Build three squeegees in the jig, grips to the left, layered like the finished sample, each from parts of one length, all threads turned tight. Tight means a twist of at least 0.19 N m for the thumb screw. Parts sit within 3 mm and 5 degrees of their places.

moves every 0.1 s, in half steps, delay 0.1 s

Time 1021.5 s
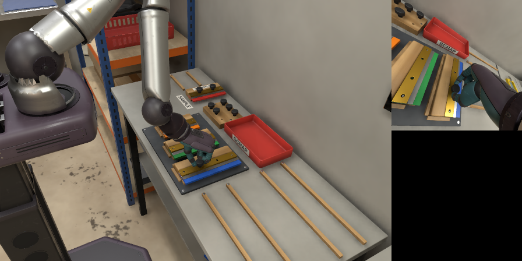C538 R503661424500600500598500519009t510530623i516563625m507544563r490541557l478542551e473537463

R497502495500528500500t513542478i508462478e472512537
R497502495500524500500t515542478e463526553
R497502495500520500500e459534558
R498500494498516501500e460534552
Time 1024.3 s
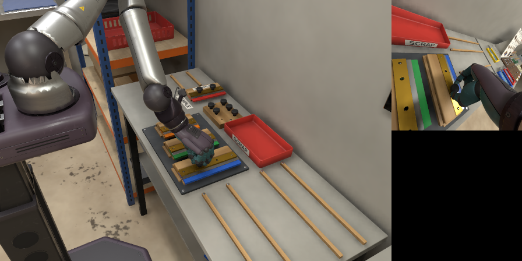C538 R503661424500600500594500465009t513530624i516563625m507545563r490543556l478542551e449549487

R498502497500506500500e492506505
hold
R499502498500506500500
R499502498500506500500e493504504
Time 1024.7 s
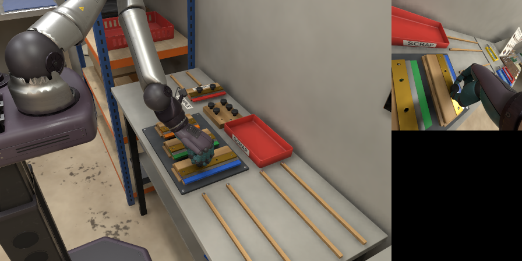C538 R503661424500600500593500463009t513530624i516563625m507545563r490543556l478542551e448549487

R499502498500508500500e490508507
Re488510508
R498502497500506500500
Re493510504
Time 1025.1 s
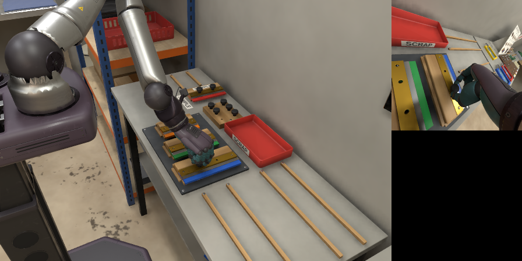C538 R503661424500600500592500461009t513530624i516563625m507545563r490543556l478542551e447550488

hold
hold
hold
R499500498500500500500
hold
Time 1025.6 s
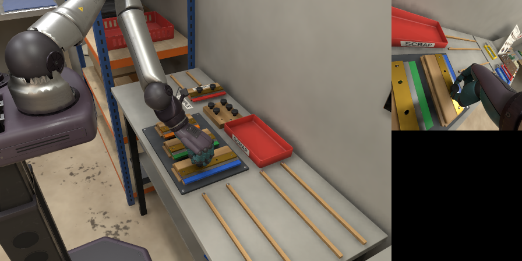C538 R503661424500600500592500460009t513530624i516563625m507545563r490543556l478542551e446551489

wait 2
Rt515538481i506467483
Rt507517495i501485495
Rt500499500i500501500
Rt500497500i500503500
Rt501496500i500504500
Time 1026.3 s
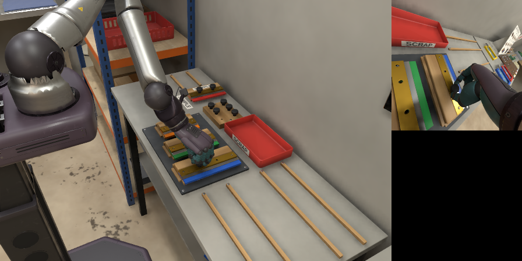C538 R503661424500600500592500461010t512529624i516564625m507545563r490543556l478542551e446551489

Rt502491500i500509500m500499504r500500503l501498502
Rt502492500i499510500m500499506r500499504l500499503
R501498497t501496500i499505500r500498507l501498506
Ri499500500m499500506
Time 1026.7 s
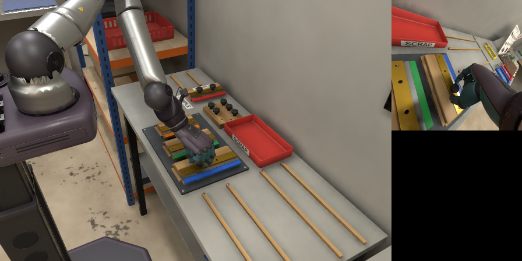C538 R503661424500600500592500460022t514521624i516572625m507544566r490542558l478540553e445551489

Rt501501501m499500506r500501503l500500503
Rr500500502l500500502
Rr500500502l500500502
hold
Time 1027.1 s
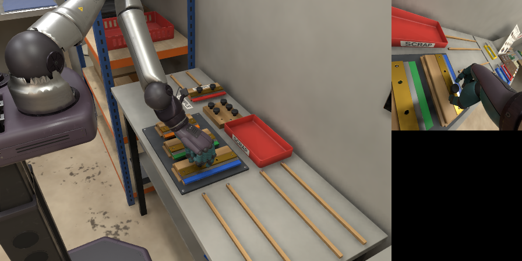C538 R503661424500600500592500460023t515521624i515573625m506543573r490541564l478540558e446551489

Rm500500501
Rr500499501
hold
R499498498
R501482504500502500500e486484500
R501462516500500500500e468466502
R509456547500490500500e441470512
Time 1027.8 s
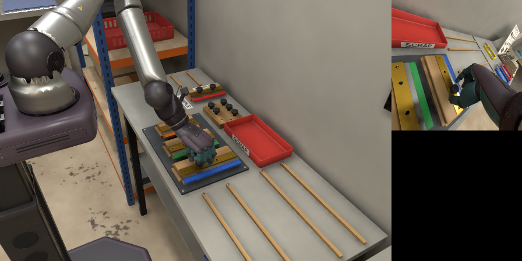C538 R503659424500600500591500460022t515521625i515573625m506543574r490540566l478539559e445550489

R517466577502478499500e432482516
R523482602500466500500e436492515
R524492611500460500500
R525496612500456500500
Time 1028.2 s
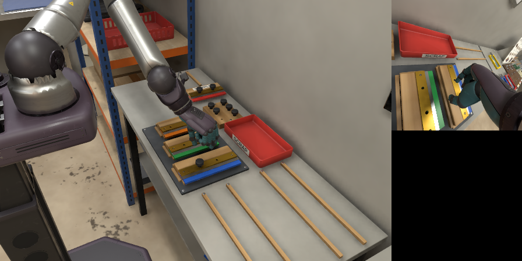C538 R507654438500600500596500473022t515521625i515573625m506543574r490540566l478539559e434546491

R525498612502456499500
R525498612503456501500
R524498611503456501500
R526498610500456500500e496494498
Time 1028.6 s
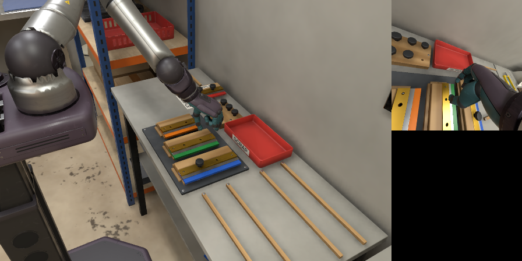C538 R511654459500600500600500500022t515521625i515573625m506543574r490540566l478539559e428545493

R526498610500456500500e499494498
R525498612502458499500e508496497
R524498611502458499500
R524502603502462499500
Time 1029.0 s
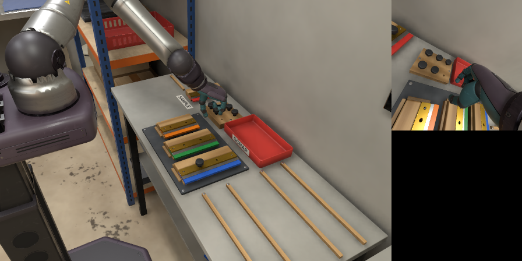C538 R516654479500600500596500526022t515521625i515573625m506543574r490540566l478539559e428544492

R522510593502468499500
R516522568502478499500
R509532544
R503526519
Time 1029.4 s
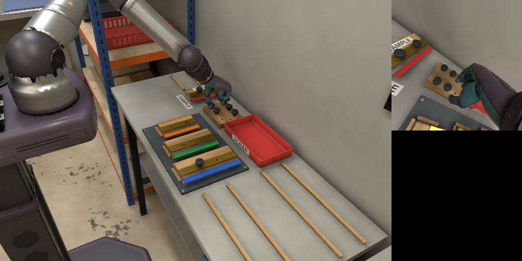C538 R520656495500600500590500543022t515521625i515573625m506543574r490540566l478539559e431546492

hold
R500502500
hold
hold
R499506496501498502500
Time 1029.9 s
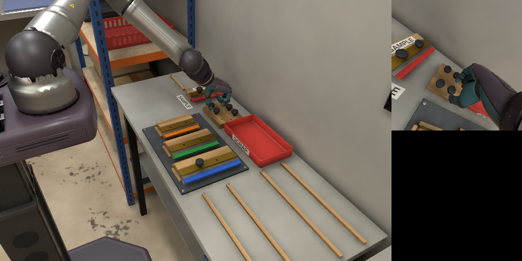C538 R520659497500600500590499544022t515521625i515573625m506543574r490540566l478539559e431550493

R499514496
R501518497498498501500
R499518498t500506500i500496501
R499512498
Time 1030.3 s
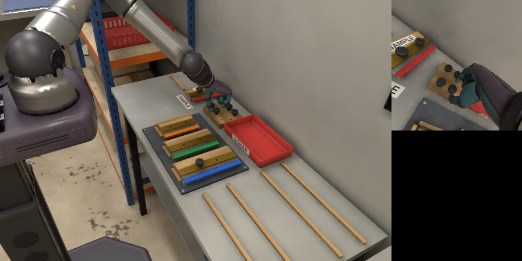C538 R520661496500600500589500545022t515521625i515573625m506543574r490540566l478539559e432552494

R499508498i500495500
R499504498t500505500i500493500
Rt500505500i500493500
Rt500500499i500494500
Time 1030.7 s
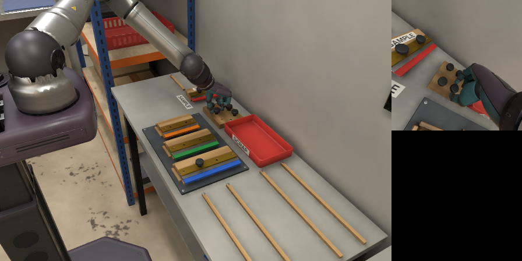C538 R520663496500600500589501545014t515527625i515568626m506543574r490540566l478539559e433553494

Rt500502499i500497499
Rt500506498i501493498m500500499r500500499
Rt501512498i502490497m500500497r500500497l501500498
Rt501514497i502488497
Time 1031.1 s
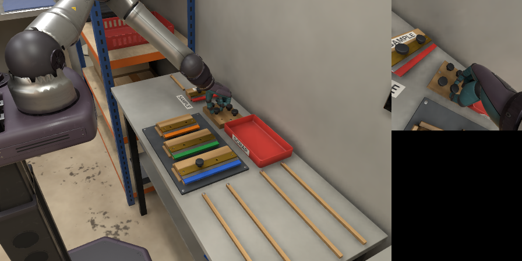C538 R520663496500600500589500545012t515527624i515564626m506543574r490540566l478539559e432554494

Rm500500497r500500497l501501497
Rm500500497r500500497
R499494498i501488496m500500497l501500498
R499476498m500500497r500500497l500500498
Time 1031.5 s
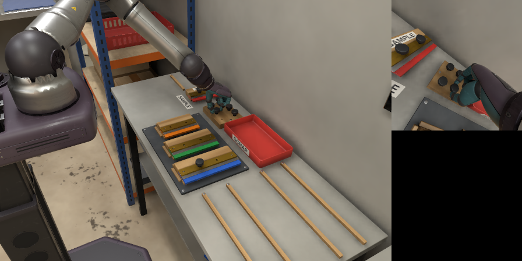C538 R520663496500600500589500545010t515529624i516564626m506544570r490540562l479540556e432554494

R500452493
R499436469m500500497r500501497l500500498
R497432440
R494452406m500500497r500501498l500501498
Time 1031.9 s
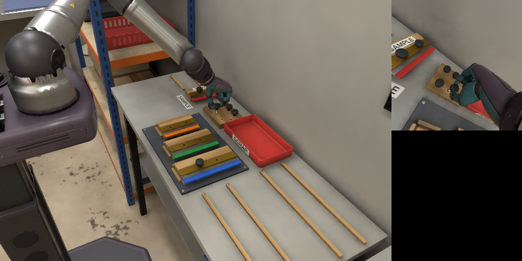C538 R520657495500600500589500545010t515528624i515564625m506544567r490540559l478540554e432548493

R494476385
R494494370m500501498r500501498l500501498
R495498367
R494498366
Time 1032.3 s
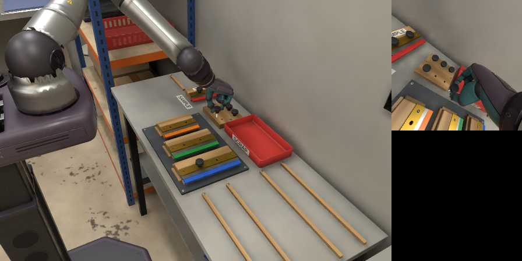C538 R519651477500600500589500545010t515528624i515564625m506544564r490541557l478541552e434545491

R494498366m500501499r500502499
R492500367
R493500368
R492500378
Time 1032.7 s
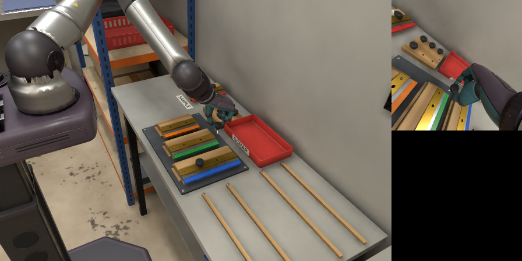C538 R518651454500600500589500545011t515528624i515564625m506545563r490543556l478541551e445549489

R492502393
R496508417
R497514440
R497512466
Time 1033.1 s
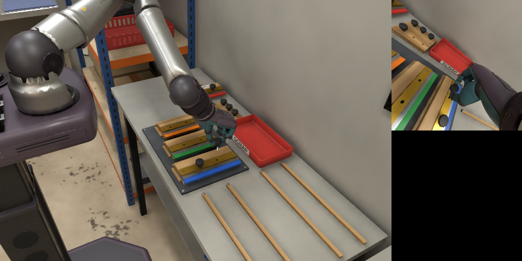C538 R517651434500600500589500545011t515528624i515564625m506545563r490543556l478541551e458553483

R497506485
hold
hold
hold
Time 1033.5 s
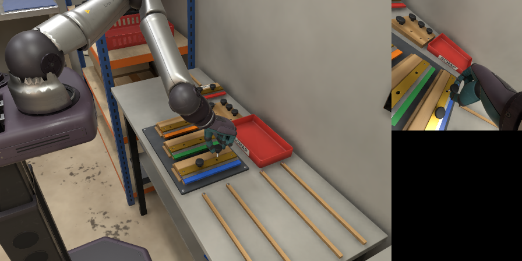C538 R517653430500600500589500545011t515528624i515564625m506545563r490543556l478541551e462555482

hold
hold
R502500499
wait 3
R496504498502500499500
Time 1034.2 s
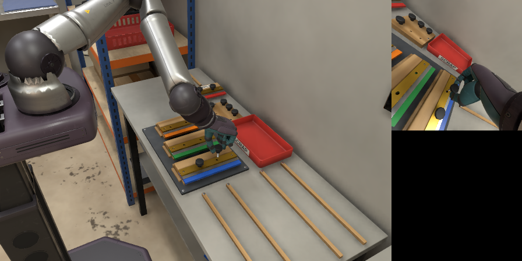C538 R517653431500600500589500545011t515528624i515564625m506545563r490543556l478541551e462556482

R495508496
R495510496
R498512497
R498512497
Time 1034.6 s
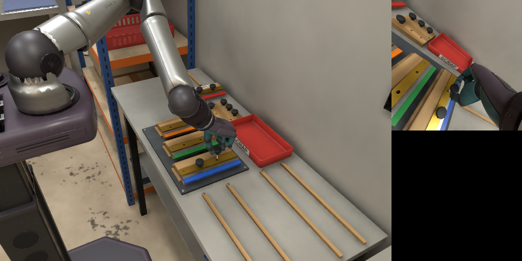C538 R517655430500600500589500545011t515528624i515564625m506545563r490543556l478541551e462557482

R498512497
R499512498
R499512498
R499514498
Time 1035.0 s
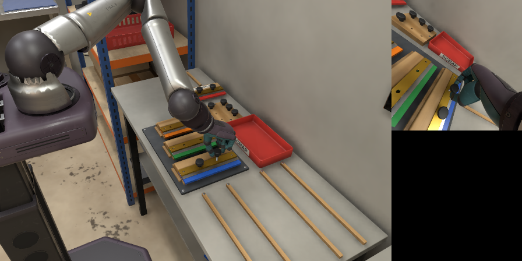C538 R517657430500600500589500545011t515528624i515564625m506545563r490543556l478541551e463558481

R499514496
R501512497
R499508498
hold
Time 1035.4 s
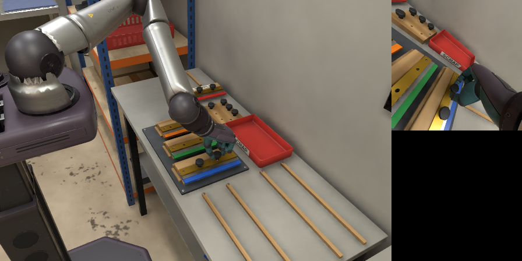C538 R517659430500600500589500545011t515528624i515564625m506545563r490543556l478541551e464560481

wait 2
Rt501506498i501494498m500500501r500500501l500500501
Rt500496500i500504500m500500502r500499502l500499502
Rt499495500i502504500m500500503
Rt493497500i507503500r500499502l501499502
Rt487502500i512498500m500500502r500500502
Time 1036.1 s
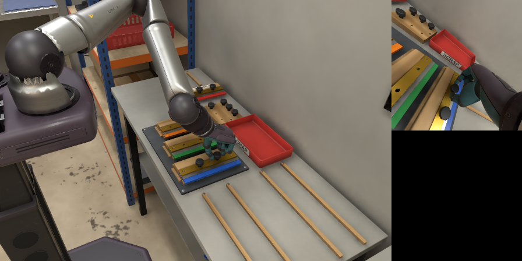C538 R517660430500600500589500545015t515526624i516567625m506545565r490542557l478540553e464561481

Rt485507500i514494500m500500502r500500502l501500502
Rt490508500i509492500
Rt499510500i502491499m500500502r500500501
Rt507512499i495489497r500500501l500500501
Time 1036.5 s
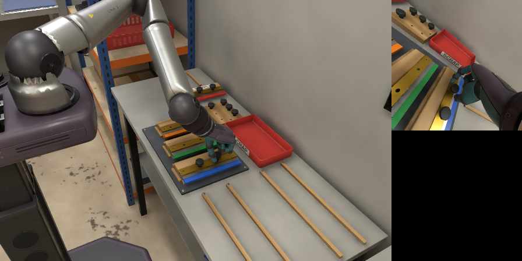C538 R517660430500600500589500545009t499530625i530562625m506545567r490542560l479540555e464561481

Rt510513499i493487497
Rt511507500i494491498
Rt511507499r500500501
Rt511507499i494492496m500500501
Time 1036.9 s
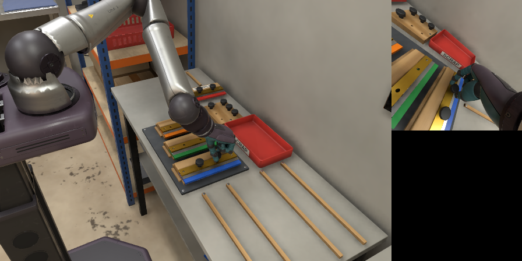C538 R517660430500600500589500545002t501535625i528558626m506545568r490542561l478540555e464561481

Rt511508498
Rt512509497i494491495
Rt513510497i494491496
Rt513511497i494490496l500500501
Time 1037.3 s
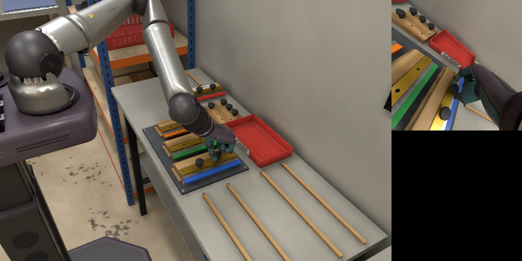C538 R517660430500600500589500545007t505531625i524561626m506545569r490542561l478540556e464561481

Ri495489496
Rt509513496
Rt503499499i498501500
Rt501496499i499504500
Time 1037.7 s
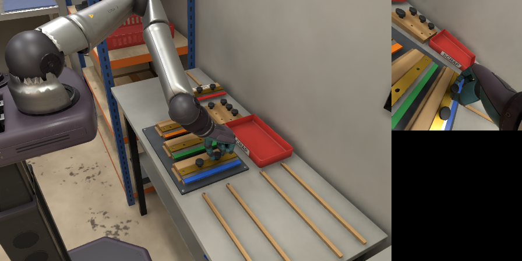C538 R517660430500600500589500545011t514529625i516563625m506545569r490542561l478540556e464561481

Rt500496500i500505500
Rt496497500i504503500
Rt490501500i510499500
Rt486505500i514495500
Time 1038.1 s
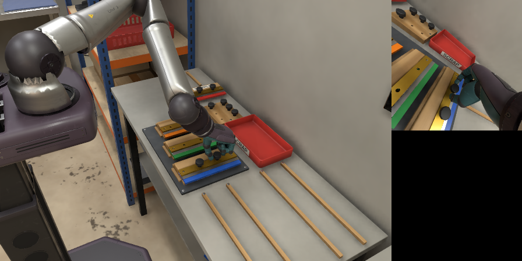C538 R517660430500600500589500545017t514525625i516568625m506545569r490542561l478540556e464561481

Rt487508500i512493500
Rt494509500i505492499
Rt503511499i497489498
Rt510513499i493487497
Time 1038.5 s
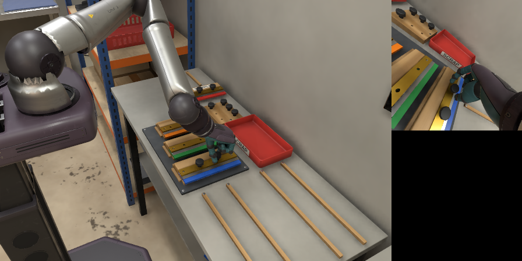C538 R517660430500600500589500545008t498531625i531561625m506545569r490542561l478540556e464561481

Rt512508500
Ri495492497
Rt511507499i495492497
Rt511508498i494492496
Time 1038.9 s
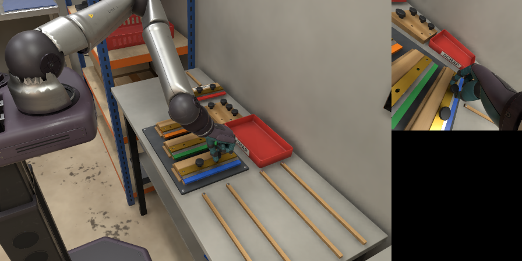C538 R517660430500600500589500545003t502534625i528558626m506545569r490542561l478540556e464561481

Rt512508497i494491496
Rt512509497i493491496
Rt512510497i494490496
Rt511512497i495489496
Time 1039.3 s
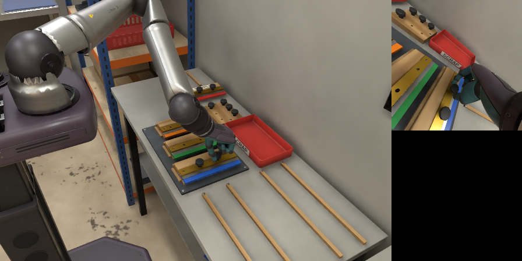C538 R517660430500600500589500545008t507530625i523561626m506545569r490542561l478540556e464561481

Rt510513496i497488496
Rt504500500i497501500
Rt502497500i498503500
Rt501496500i499505500
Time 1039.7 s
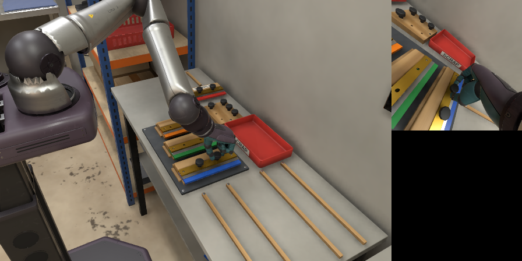C538 R517660430500600500589500545012t514528625i516564626m506545569r490542561l478540556e464561481

R499500498t499497499i502503499
Rt493499499i508501499
Rt487504500i513497500
Rt485507500i513494500
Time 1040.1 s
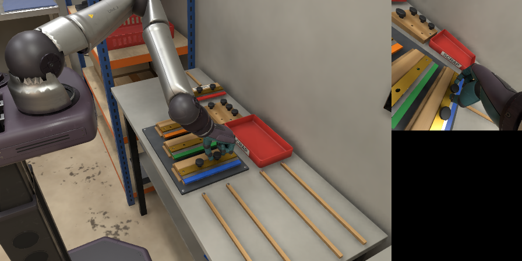C538 R517660430500600500589500545017t512525624i518567625m506545569r490542561l478540556e464561481

Rt491508500i508492500
Rt500510500i500490499
Rt508512499i495488498
Rt510513499i493488497
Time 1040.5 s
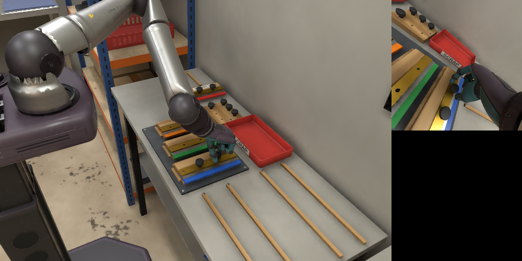C538 R517660430500600500589500545005t499532625i530559625m506545569r490542561l478540556e464561481

Rt511507499i495491497
Ri495492497
Rt511507498i494492496
Rt511508498i493492496
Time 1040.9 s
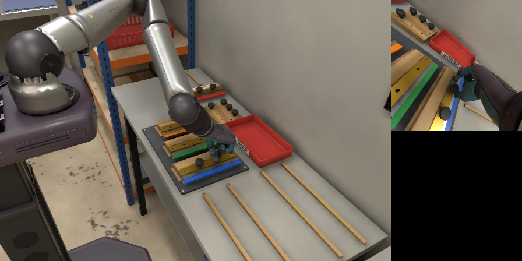C538 R517660430500600500589500545003t503534625i528558626m506545569r490542561l478540556e464561481

Rt512509498i493491496
Rt512510497i494490496
Rt512511496i495489496
hold
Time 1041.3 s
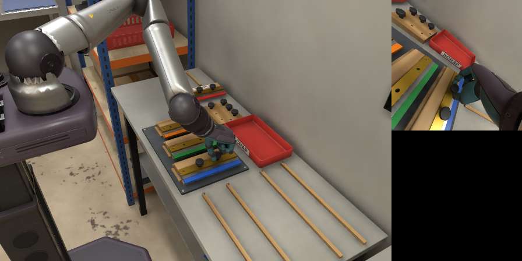C538 R517660430500600500589500545009t508530625i521562626m506545569r490542561l478540556e464561481

Rt509513496i498488496
Rt502499500i498502500
Rt501496500i499505500
Rt499496500i501505500
